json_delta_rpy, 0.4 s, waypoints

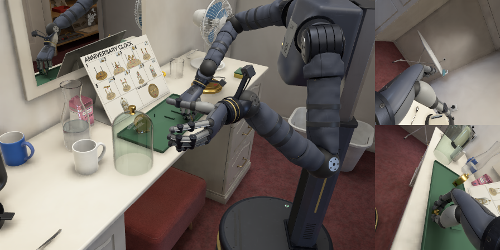R 443 -95 23, 0 0 -100, 64 77 0, 8, tips 16 34 124, 24 58 125, 6 58 126, -10 41 64, -21 39 58. L 446 562 390, 97 20 12, 19 -98 10, 96, tips 15 12 123, 21 -106 124, 4 -106 125, -13 -107 122, -28 -104 102. Camera 372 1229 762, 5 -86 -51, -99 -9 5

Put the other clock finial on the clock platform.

{"right": {"position": {"x": 0.0, "y": 1.0, "z": 18.4}, "rotation": {"roll": 0.0, "pitch": -0.1, "yaw": 0.0}, "grip": 0.00, "thumb": {"thumb_x": 0.7, "thumb_y": 9.6, "thumb_z": -3.1}, "index": {"index_x": -0.7, "index_y": -4.1, "index_z": -1.5}, "middle": {"middle_x": -0.1, "middle_y": -7.0, "middle_z": -3.0}, "ring": {"ring_x": 0.0, "ring_y": 0.0, "ring_z": -4.3}, "little": {"little_x": 0.9, "little_y": 0.5, "little_z": -2.8}}, "left": {"position": {"x": 0.0, "y": -0.1, "z": 0.1}, "rotation": {"roll": 0.0, "pitch": 0.0, "yaw": 0.1}}}
